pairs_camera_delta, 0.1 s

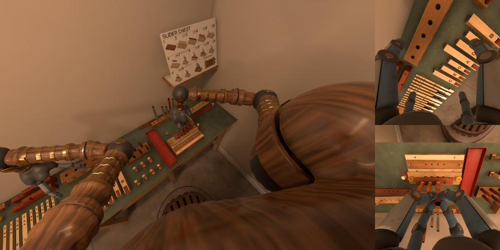R -45 -11 865, -3 50 86, -99 -12 3, 12, tips 0 -15 179, 16 0 178, 0 16 179, -16 0 178. L -703 280 695, 0 56 83, 91 -35 24, 195, tips 0 110 179, 110 0 179, 0 -110 179, -110 0 179. Base. Head -25 56. Camera 1715, 0 -55 -83

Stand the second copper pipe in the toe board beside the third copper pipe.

R: position x=+0 y=+1 z=+2 rotation rx=+0.1 ry=+0.0 rz=+0.0 grip=-12 thumb thumb_x=+0 thumb_y=+7 thumb_z=-4 index index_x=-11 index_y=+0 index_z=-6 middle middle_x=+0 middle_y=-12 middle_z=-7 ring ring_x=+11 ring_y=+2 ring_z=-6 | L: position x=+0 y=+0 z=+0 | base forward=+0 left=+0 turn_left=+0.0 | head pan=+0.1 tilt=+0.0
